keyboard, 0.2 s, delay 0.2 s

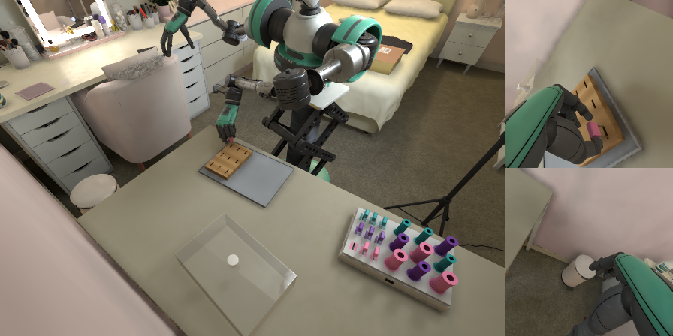R -316 413 1091, 0 100 0, -78 0 -63, 96, tips 15 -12 123, 21 106 124, 4 106 125, -13 107 122, -28 104 102. L -104 651 785, 21 97 -14, 56 0 83, 18, tips 15 -24 125, 15 -70 126, 6 -43 74, -10 -40 66, -22 -39 59. Base. Camera 719, -1 73 69, 100 2 0

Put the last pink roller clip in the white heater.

L> x10 thumb 0 -1 0 index 0 2 0
